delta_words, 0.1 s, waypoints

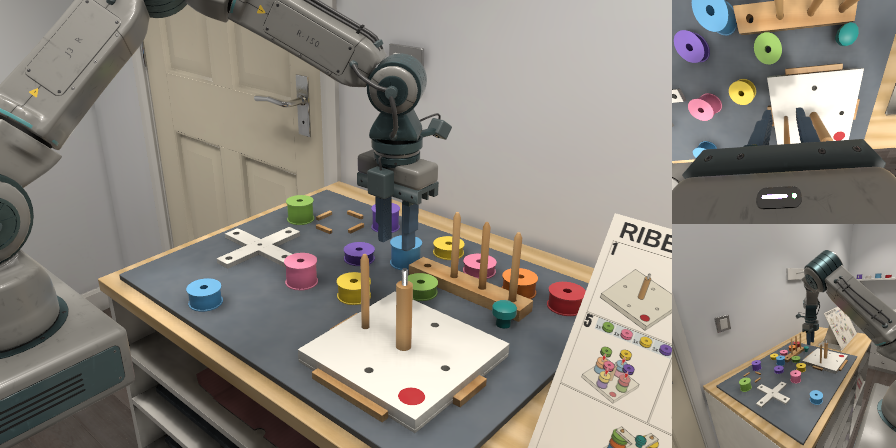R 76 441 878, 1 100 -1, 71 -1 -71, 34. Base. Camera 597, -1 43 90, 100 3 0

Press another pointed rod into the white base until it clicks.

R right 50 up 20 away 50 tipaway 0 B500500500
